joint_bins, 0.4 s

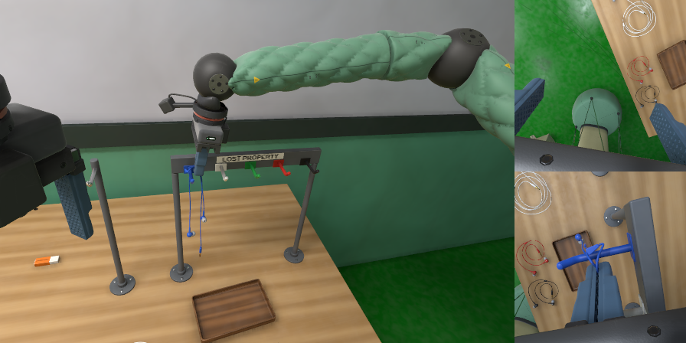R joints 122 36 -124 81 -63 71 -2, 938 -251 396, 14 10 -99, 61 -79 0, 1. L joints 123 32 -105 82 -64 97 -133, 851 162 557, 0 0 -100, 0 -100 0, 110. Torso joints 696. Camera 628 246 774, 27 -80 -54, -92 -38 9

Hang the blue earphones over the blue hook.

127 128 125 129 128 124 128 0 128 128 128 128 128 128 128 255 129
